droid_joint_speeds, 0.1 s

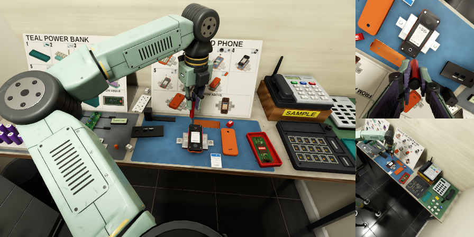R joints -54 106 74 106 70 100 -88, 680 -15 945, 0 0 -100, -53 85 0, 13. Torso joints 587. Base. Head 4 45. Camera 237 5 1319, 70 5 -71, 6 -100 0

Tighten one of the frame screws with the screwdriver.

[-0.03, 0.03, 0.03, -0.02, -0.04, -0.04, 2.18, 1.00, 0.000, 0.000, 0.000, 0.00, 0.00, 0.00]
